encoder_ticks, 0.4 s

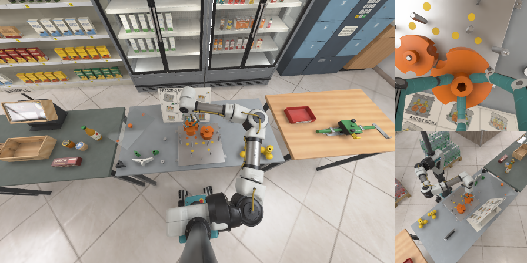R joints 104 25 -92 98 102 -91 3, 586 -23 192, 0 0 -100, 34 94 0, 29, tips 0 -19 199, 18 11 199, -19 12 199. Torso joints 365. Base. Camera 70 -12 1012, 48 -6 -88, -12 -99 0
3234,2328,996,3160,3203,1010,2084,29,0,-19,199,18,11,199,-19,12,199,365,0,0,2048

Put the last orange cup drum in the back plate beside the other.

3225,2331,993,3169,3193,1020,2094,14,0,-1,193,-5,-4,190,6,-3,189,365,0,0,2048
